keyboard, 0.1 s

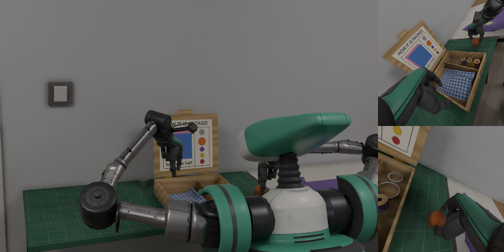R 321 659 1506, -2 100 1, 2 -1 100, 23, tips 15 20 124, 15 73 125, 6 44 68, -10 40 61, -21 39 55. L -1 550 1352, 12 99 -3, -25 0 -97, 22, tips 15 -21 124, 15 -73 125, 7 -43 74, -10 -40 66, -21 -39 60. Base. Camera 1502, 2 28 96, 100 -8 0

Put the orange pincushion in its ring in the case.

R> a18 r10 w2 e2 j1 x15 middle 0 0 -1 ring 0 0 -1
